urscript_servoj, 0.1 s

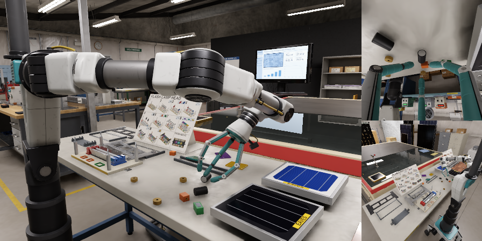R joints 92 57 -111 67 -64 110 -34, 411 -377 68, -65 20 -73, -60 -72 34, 44, tips 0 -28 200, 24 14 200, -25 14 200. Torso joints 377. Base. Camera -93 -925 374, 59 79 -18, 80 -60 -2
servoj([1.6058, 1.0032, -1.9363, 1.1752, -1.1122, 1.9201, -0.5977])
rq_move(191)
set_thumb([0.000, -0.028, 0.200])
set_index([0.024, 0.014, 0.200])
set_middle([-0.025, 0.014, 0.200])
set_torso([0.377])
set_base([0.000, 0.000, 0.0000])

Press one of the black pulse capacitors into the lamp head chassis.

servoj([1.5874, 1.0067, -1.9377, 1.1812, -1.1130, 1.8990, -0.5970])
rq_move(192)
set_index([0.025, 0.014, 0.200])
set_middle([-0.024, 0.014, 0.200])
